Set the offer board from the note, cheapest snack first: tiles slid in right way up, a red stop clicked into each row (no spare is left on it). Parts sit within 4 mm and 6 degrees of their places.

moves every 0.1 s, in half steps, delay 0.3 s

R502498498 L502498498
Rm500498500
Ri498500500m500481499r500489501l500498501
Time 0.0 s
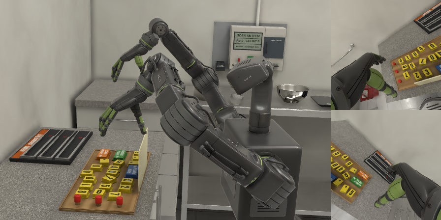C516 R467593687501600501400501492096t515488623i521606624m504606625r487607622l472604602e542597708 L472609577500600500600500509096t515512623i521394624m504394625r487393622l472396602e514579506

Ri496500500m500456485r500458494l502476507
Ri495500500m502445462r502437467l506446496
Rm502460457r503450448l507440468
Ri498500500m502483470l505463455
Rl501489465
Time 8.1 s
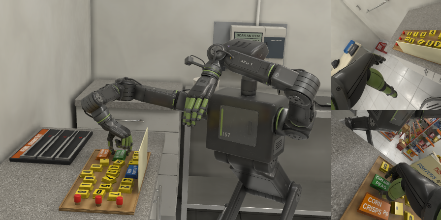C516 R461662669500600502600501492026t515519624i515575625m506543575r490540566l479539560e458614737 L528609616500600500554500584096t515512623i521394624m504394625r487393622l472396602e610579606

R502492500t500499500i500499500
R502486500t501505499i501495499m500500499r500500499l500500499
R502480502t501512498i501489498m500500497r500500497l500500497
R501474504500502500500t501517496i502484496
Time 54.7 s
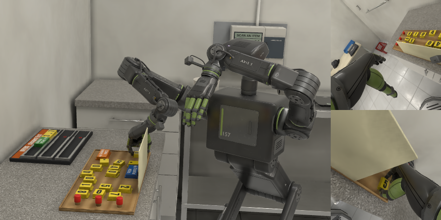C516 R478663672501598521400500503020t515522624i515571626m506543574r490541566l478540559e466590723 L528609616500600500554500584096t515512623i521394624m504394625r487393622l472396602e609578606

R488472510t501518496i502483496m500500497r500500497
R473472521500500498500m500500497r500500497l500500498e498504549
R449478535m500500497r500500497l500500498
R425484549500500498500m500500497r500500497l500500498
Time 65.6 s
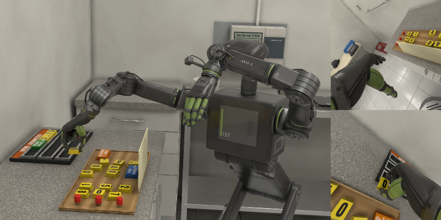C516 R418654658505600499400506507018t515524624i515569625m507545563r490541557l479541552e459607732 L528609616500600500554500584096t515512623i521394624m504394625r487393622l472396602e610578606

R450496608500500498500
R452496608499502496500
R452496608
R452498608502500498500
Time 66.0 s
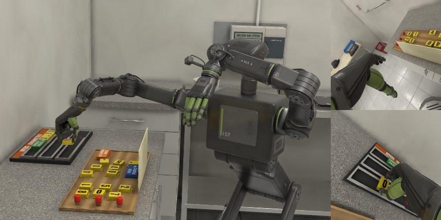C516 R408654679508600499401509507019t515524624i515569625m507545563r490542556l478542551e461613750 L528608616500600500554500584096t515512623i521394624m504394625r487393622l472396602e610578606

R452498608502500498500
R452498608500500498500
R453498606500500498500
R458502597502502498500
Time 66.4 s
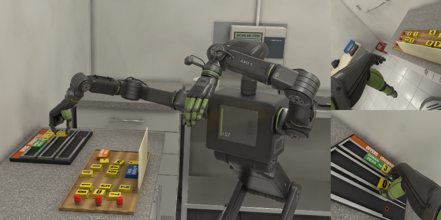C516 R396654703511599498401511508019t515524624i515569625m507545563r490542556l478542551e464620760 L528609616500600500554500584096t515512623i521394624m504394625r487393622l472396602e610578606

R468506575
R478506550500500500500
R488506526
R497506509
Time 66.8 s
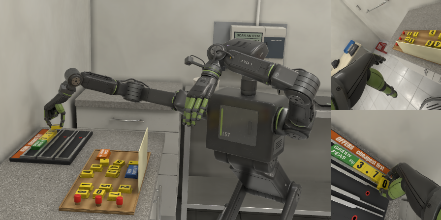C516 R384654729514599498401514509019t515524624i515569625m507545563r490542556l478542551e466623764 L528609616500600500554500584096t515512623i521394624m504394625r487393622l472396602e610578606

R502504502
R502502500
hold
hold
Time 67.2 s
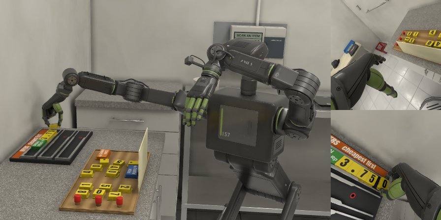C516 R381656736514599498401514508019t515524624i515569625m507545563r490542556l478542551e466623764 L528609616500600500554500584096t515512623i521394624m504394625r487393622l472396602e610578606

hold
R504502499502500500500
R504508499
R504508497
R503504495
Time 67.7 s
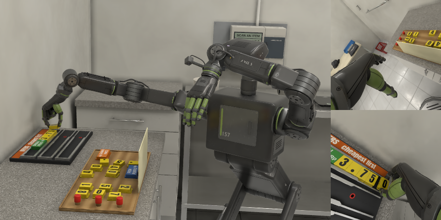C516 R380657736514599498401514509019t515524624i515569625m507545563r490542556l478542551e466624765 L528609616500600500554500584096t515512623i521394624m504394625r487393622l472396602e610578606

R499500494
R496498490500500502500
R501500484501500516500
R508502474503500528500
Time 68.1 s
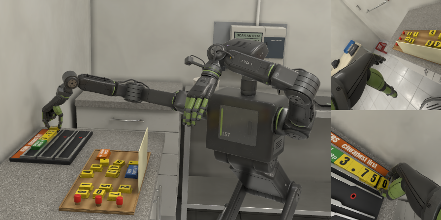C516 R381659736514599499401514509019t515524624i515569625m507545563r490542556l478542551e466624765 L528609616500600500554500584096t515512623i521394624m504394625r487393622l472396602e610578606

R508500462501500520500
R504498451499500508500
R500498453
R500498464t501513497i502488497r500501500
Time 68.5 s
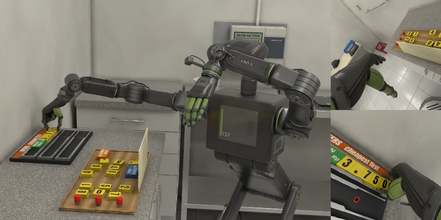C516 R380660733507600500401507509019t515523624i515569625m507545563r490542556l478542551e468627768 L528609616500600500554500584096t515512623i521394624m504394625r487393622l472396602e610578606

R502496477t500504499i500496499
R502496489t500499500i500501500r500499500
Rt500497500i500503500r500499500
Rt500496500i500504500
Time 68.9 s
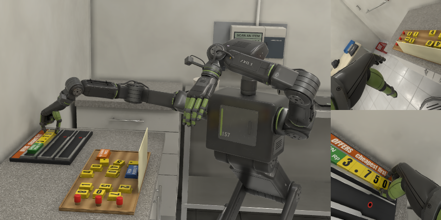C516 R380660724500600500400500509019t515523624i515569625m507545563r490542556l478542551e467625765 L528609616500600500554500584096t515512623i521394624m504394625r487393622l472396602e610578606

hold
Rm500499503r500499502l500499501
Ri500501500m500499506r500497503l501498505
R504494513t500499500i500501500r500499506l500499504
